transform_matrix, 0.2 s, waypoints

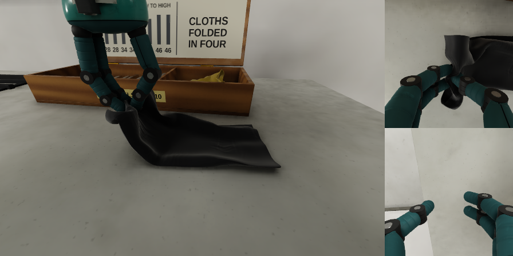R 414 -287 154, 0 1 -100, 0 100 1, 42, tips 0 -30 146, 12 29 147, -12 29 146. L 401 138 70, 1 0 -100, 6 -100 0, 0, tips 0 12 145, 12 -3 147, -12 -5 147. Base. Head 8 30. Camera 194 13 152, 86 12 -50, 14 -99 0
right matrix: -1.000 0.003 0.000 0.414 0.003 1.000 0.013 -0.287 0.000 0.013 -1.000 0.154; gripper: 0.042; thumb: 0.000 -0.030 0.146; index: 0.012 0.029 0.147; middle: -0.012 0.029 0.146
left matrix: 0.998 0.058 0.011 0.401 0.058 -0.998 -0.003 0.138 0.011 0.004 -1.000 0.070; gripper: 0.000; thumb: 0.000 0.012 0.145; index: 0.012 -0.003 0.147; middle: -0.012 -0.005 0.147
base: 0.000 0.000 0.000
head: 0.141 0.524

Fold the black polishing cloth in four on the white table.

right index: 0.012 0.030 0.147; middle: -0.012 0.029 0.147
left matrix: 0.998 0.058 0.011 0.400 0.058 -0.998 -0.003 0.133 0.011 0.004 -1.000 0.074; thumb: 0.000 0.003 0.142; index: 0.012 0.005 0.144; middle: -0.012 0.002 0.144
head: 0.139 0.524
